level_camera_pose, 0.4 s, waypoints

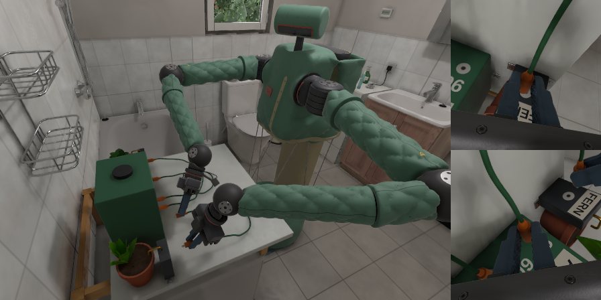R -134 628 500, -27 69 -68, 29 -61 -73, 14. L -85 632 388, -53 85 -9, 43 17 -89, 14. Base. Camera 1511, 2 58 81, 100 -3 0
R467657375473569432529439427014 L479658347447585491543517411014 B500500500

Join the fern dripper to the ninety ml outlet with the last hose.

R464662368476566429531436430000 L475663345447584493540517410000
